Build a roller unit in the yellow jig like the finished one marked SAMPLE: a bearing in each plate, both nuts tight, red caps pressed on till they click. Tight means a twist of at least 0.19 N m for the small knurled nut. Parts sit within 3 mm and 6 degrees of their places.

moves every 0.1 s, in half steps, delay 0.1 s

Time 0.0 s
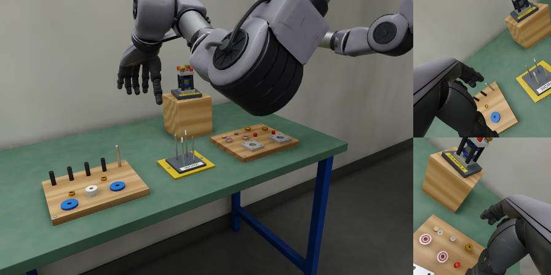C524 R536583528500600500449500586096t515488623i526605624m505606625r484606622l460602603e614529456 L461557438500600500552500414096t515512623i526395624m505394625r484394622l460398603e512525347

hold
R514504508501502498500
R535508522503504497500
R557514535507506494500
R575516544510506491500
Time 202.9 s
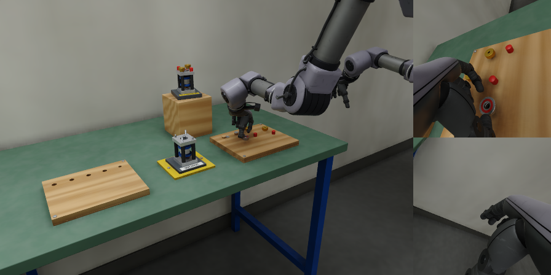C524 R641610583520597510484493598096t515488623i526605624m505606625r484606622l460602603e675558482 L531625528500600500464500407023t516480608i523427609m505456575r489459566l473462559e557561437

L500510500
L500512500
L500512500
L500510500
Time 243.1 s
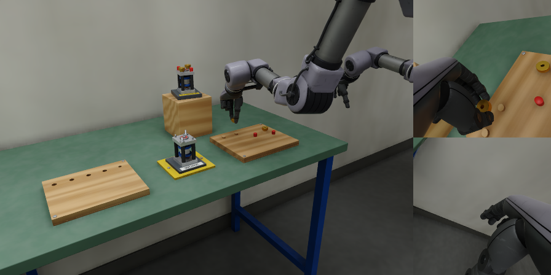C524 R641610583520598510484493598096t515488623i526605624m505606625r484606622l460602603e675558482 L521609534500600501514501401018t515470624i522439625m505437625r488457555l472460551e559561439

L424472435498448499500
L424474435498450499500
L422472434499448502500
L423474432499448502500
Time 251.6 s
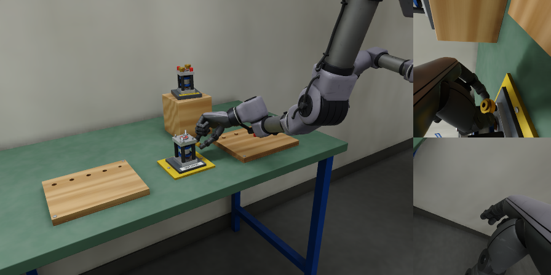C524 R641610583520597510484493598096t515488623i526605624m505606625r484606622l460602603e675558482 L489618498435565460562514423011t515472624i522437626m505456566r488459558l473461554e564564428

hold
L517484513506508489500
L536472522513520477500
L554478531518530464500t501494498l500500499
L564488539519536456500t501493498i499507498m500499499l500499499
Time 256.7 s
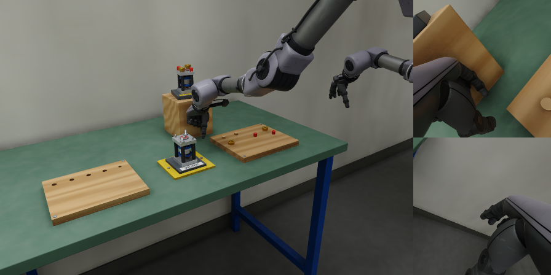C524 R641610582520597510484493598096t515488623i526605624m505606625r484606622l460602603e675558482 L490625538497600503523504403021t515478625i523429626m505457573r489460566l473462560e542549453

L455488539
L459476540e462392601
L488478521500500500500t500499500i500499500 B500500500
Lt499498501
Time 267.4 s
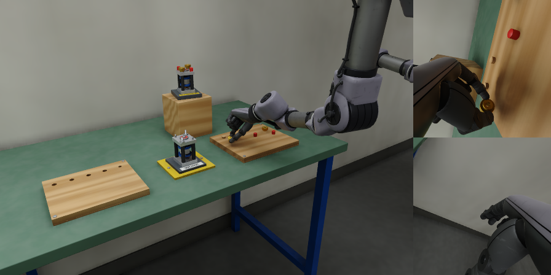C524 R641610583520597510484493598096t515488623i526605624m505606625r484606622l460602603e675558482 L518622517437578499517512402010t515470624i522437625m505455563r488457556l472460551e578566422

L506514502499500532500
L502508501499502519500
hold
Lt502490498i499509498
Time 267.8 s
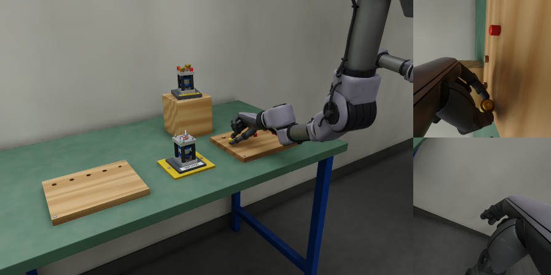C524 R641610583520597510484493598096t515488623i526605624m505606625r484606622l460602603e675558482 L518624517423564498514514402010t515470624i522437626m505455563r488457556l472460551e578566422

Lt502494499i499506499r500500501
Lm500500502r500501502l500500501
L500502500i499507498m500501502
L500504500m500501502r500501502l500501502
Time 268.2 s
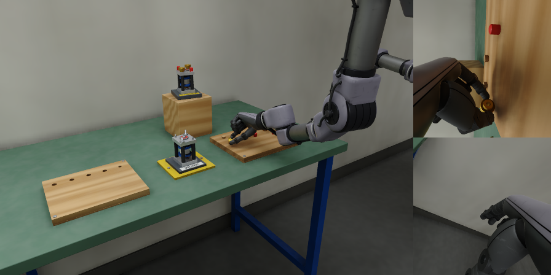C524 R641610583520597510484493598096t515488623i526605624m505606625r484606622l460602603e675558482 L518624517424564499514514402010t515471625i522436626m505455564r488458557l472460552e578566422

L500500500
Lt502492498
hold
hold
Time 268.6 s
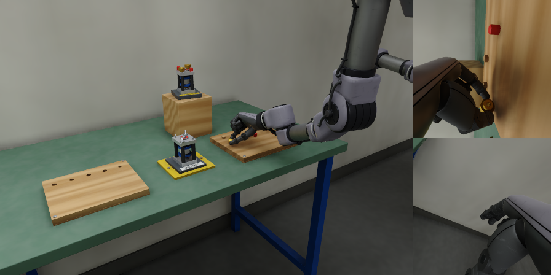C524 R641610583520597510484493598096t515488623i526605624m505606625r484606622l460602603e675558482 L518624517424564499514514402010t515471625i522436626m505456565r488458558l473461553e578566422

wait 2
Lt501493498
Lt501497499i500503499
Lt500501500i500499500
hold
Lt500501500i500499500
Li500499500
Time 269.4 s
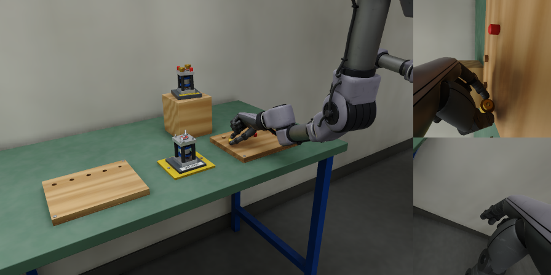C524 R641610583520597510484493598096t515488623i526605624m505606625r484606622l460602603e675558482 L518624517424564499514514402013t515473624i522434626m505456565r488458558l473461553e578566422

Lt500502500i500498500
Lt500505500i500495500m500500501r500500501l500500501
Lt500506500i500494500m500501505r500501504l500501503
Lm500500506r500501505l500501504
Li500499500m500500506r500501505l500501504
Lm500500504
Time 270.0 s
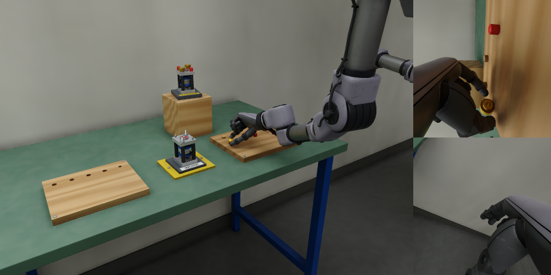C524 R641610583520597510484493598096t515488623i526605624m505606625r484606622l460602603e675558482 L518624517424564499514514402021t515478624i523428626m505457570r489459562l473462556e578566422

Lr500500502l500500502
hold
Lm500500501r500500501l500500501
L497498501502500490500
L494496500503498475500
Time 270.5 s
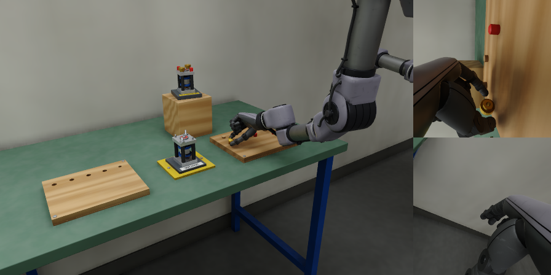C524 R641610583520597510484493598096t515488623i526605624m505606625r484606622l460602603e675558482 L518624517424564499514514402021t515479624i523429626m505457574r489460566l473462559e578566422

L492494499503498465500
L492494499503500463500
L494496500503500463500
L494496500502500462500
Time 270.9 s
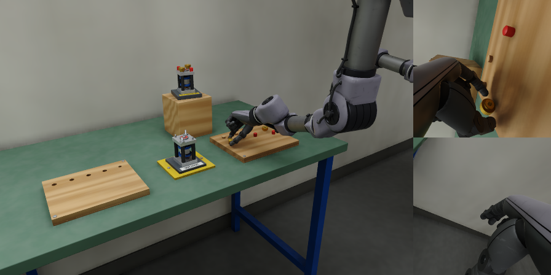C524 R641610583520598510484493598096t515488623i526605624m505606625r484606622l460602603e675558482 L517623517440580500517513402021t515479624i523429626m505457574r489460566l473462559e577566422

L493496502502500462500
L493498502502500462500
L492498499500500460500
L494498500500500460500
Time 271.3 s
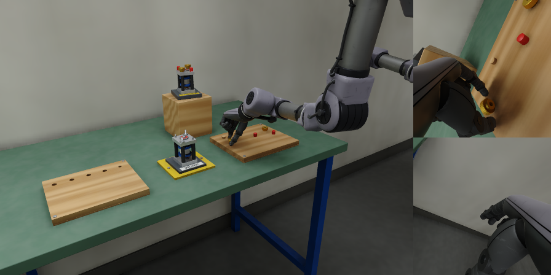C524 R641610583520597510484493598096t515488623i526605624m505606625r484606622l460602603e675558482 L517623517464593502520510402021t515479624i523429626m505457574r489460566l473462559e572565422

L494498500502500460500
L493500502502500460500
L491500501502500462500
L489500500502500462500
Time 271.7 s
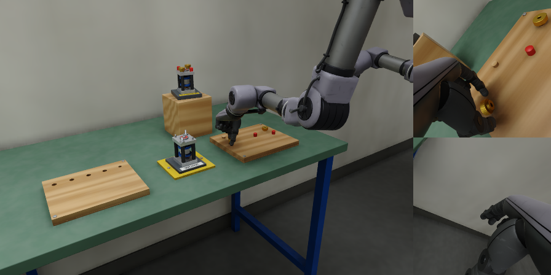C524 R641610583520597510484493598096t515488623i526605624m505606625r484606622l460602603e675558482 L516623517493600503522505402021t515479624i523429626m505457574r489460566l473462559e561564421

L490502498502500460500
L492504499502500460500
L492504499502500462500
L492504499502500462500
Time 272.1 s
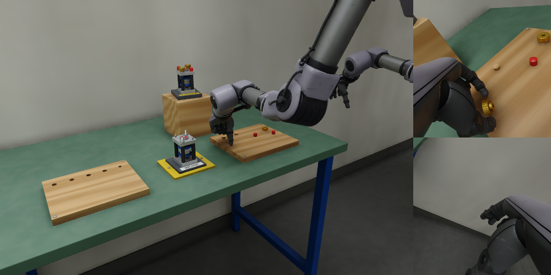C524 R641610583520598510484493598096t515488623i526605624m505606625r484606622l460602603e675558482 L515624517521598505522500402021t515479624i523429626m505457574r489460566l473462559e548560422

L492504499502498460500
L492504499502498460500
L492506499502500462500
L493506502502500462500
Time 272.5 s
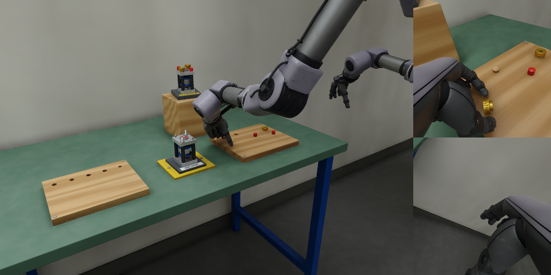C524 R641610583520597510484493598096t515488623i526605624m505606625r484606622l460602603e675558482 L515624517548588506522495403021t515479624i523429626m505457574r489460566l473462559e539556427

L495502502502500473500
hold
hold
hold
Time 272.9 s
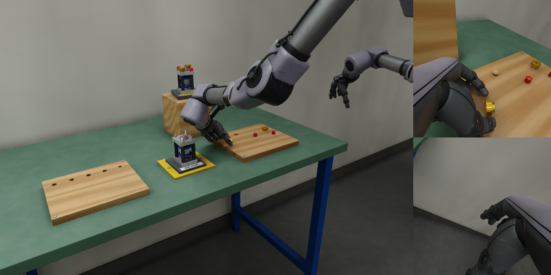C524 R641610583520597510484493598096t515488623i526605624m505606625r484606622l460602603e675558482 L514625518564577507520492402021t515479624i523429626m505457574r489460566l473462559e533551434

Lt501499500i500503499
Lt500495500i499506499
Li499506500
Lt500495500
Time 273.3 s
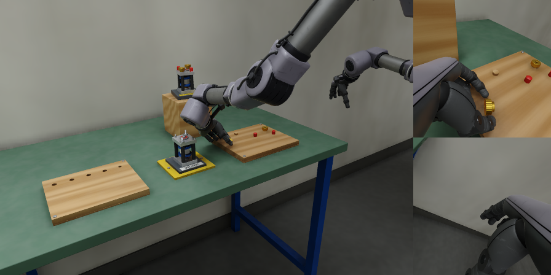C524 R641610583520597510484493598096t515488623i526605624m505606625r484606622l460602603e675558482 L514625518563577507520492402016t515476624i522433625m505457574r489460566l473462559e534551434

Lt500496500i499505500
Lt500496500i499506500
Lt500499500i500502500
Lt501494498i500505498m500500499l500500499
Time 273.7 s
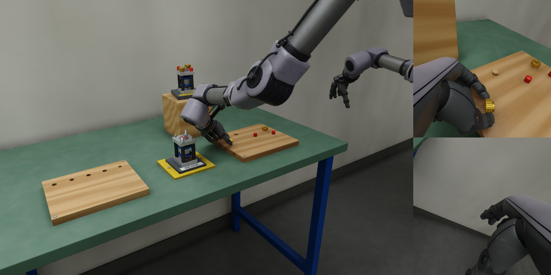C524 R641610583520597510484493598096t515488623i526605624m505606625r484606622l460602603e675558482 L514625518563577507520492402011t515473625i522437626m505457574r489460566l473462559e534551434

Lt501489497i499510496m500500497r500500497l500500497
Lt502486496i499513495
Lm500500497r500500497l500500498
Lm500500497r500500497l500500498
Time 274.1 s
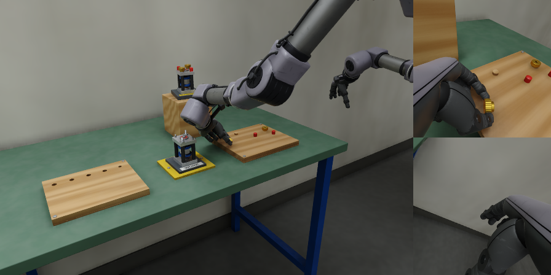C524 R641610583520597510484493598096t515488623i526605624m505606625r484606622l460602603e675558482 L514625518563577507520492402010t514472624i522438625m505457571r489460563l473462557e534551434

Lm500500497l500500498
Lm500500497r500500497l500500498
hold
Lm500500497r500499497l500499498
hold
Lm500500497r500499498l500499498
L500494500500500506500
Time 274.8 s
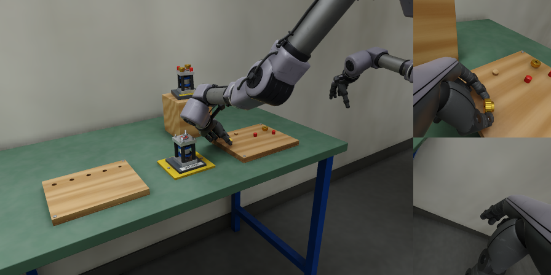C524 R641610583520597510484493598096t515488623i526605624m505606625r484606622l460602603e675558482 L514625518563577507520492402010t514472624i522438625m505457565r488459557l473461553e534551434

L503486499498500516500
L505486498499500525500m500499499r500499499l500499499
L506490500499500532500
L507492503499500536500
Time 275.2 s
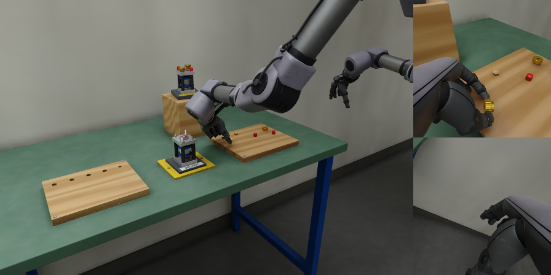C524 R641610583520598510484493598096t515488623i526605624m505606625r484606622l460602603e675558482 L514623517552585506521494402010t514472624i522438625m505456563r488458556l472460551e536554428

L508494501499500536500
L506496500497500535500
L506498500497500535500
L507498503499500536500
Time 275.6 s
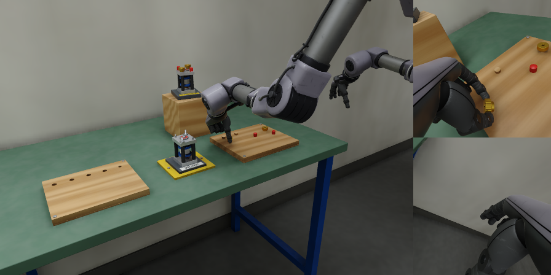C524 R641610583520597510484493598096t515488623i526605624m505606625r484606622l460602603e675558482 L515622517527596505522498403010t514472624i522438625m505456563r488458556l472460551e544559423

L508500501498500538500
L508498501499500536500
L507500498497500535500
L506500500497500537500
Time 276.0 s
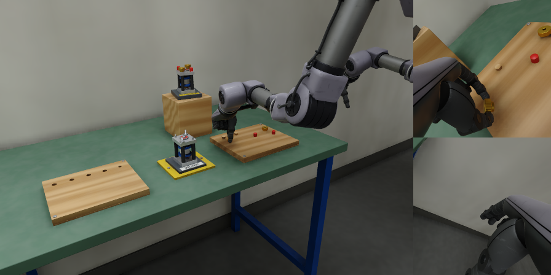C524 R641610583520597510484493598096t515488623i526605624m505606625r484606622l460602603e675558482 L515621518501600504522503403010t514472624i522438625m505456563r488458556l472460551e555563421

L508502501498500538500
L508502501499500536500
L506502500497500537500
L506500500497500537500
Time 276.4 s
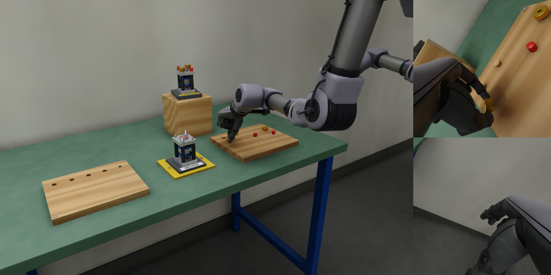C524 R641610583520597510484493598096t515488623i526605624m505606625r484606622l460602603e675558482 L516621517474596502521508403010t514472624i522438625m505456563r488458556l472460551e566565421

L506502500499500536500
L507504498498500538500
L507504498498500538500
L506502500499500536500
